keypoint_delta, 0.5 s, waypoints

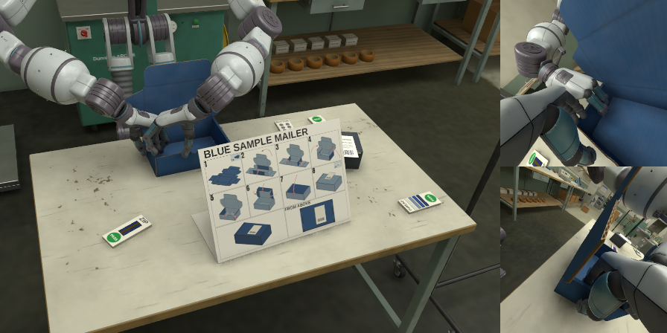R -240 976 1273, 1 100 1, 92 -1 39, 11, tips 21 42 153, 29 74 155, 6 73 155. L -165 925 1213, -7 99 -8, 99 7 -10, 65, tips 21 -15 153, 31 -98 155, 6 -102 154. Base. Camera 1019, 5 62 78, 100 -8 0

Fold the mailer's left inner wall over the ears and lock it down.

R500499500510501503490501495t500505499i500495499m500495499 L492502497513498500504503501t500500500i499498499m500501500 B500500500
